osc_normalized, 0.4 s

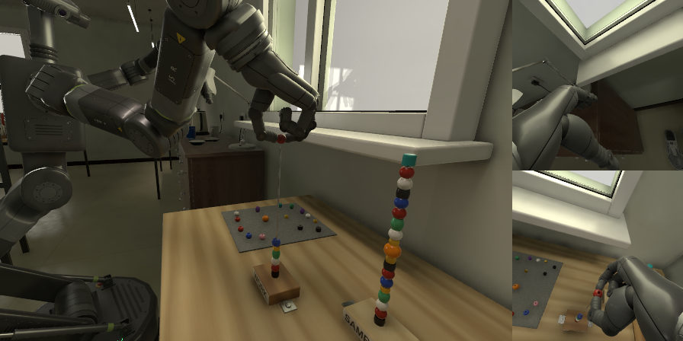R 273 -768 266, 18 25 -95, 81 -59 0, 3, tips 17 33 107, 19 58 108, 6 44 66, -10 41 59, -22 40 53. L 497 -86 362, 0 0 -100, -100 0 0, 96, tips 15 12 123, 21 -106 124, 4 -106 125, -13 -107 122, -28 -104 102. Camera -2 -1010 315, 65 72 -25, 74 -67 2

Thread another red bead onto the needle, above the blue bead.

[0.003, 0.000, -0.041, 0.000, 0.000, 0.000, 1.00, 0.000, 0.000, 0.000, 0.000, 0.000, 0.000, 0.000, 0.000, 0.000, 0.000, 0.000, 0.000, 0.000, 0.000, 0.000, 0.000, 0.000, 0.000, 0.000, 0.000, 0.000, -1.00, 0.000, 0.000, 0.000, 0.000, 0.000, 0.000, 0.000, 0.000, 0.000, 0.000, 0.000, 0.000, 0.000, 0.000, 0.000]
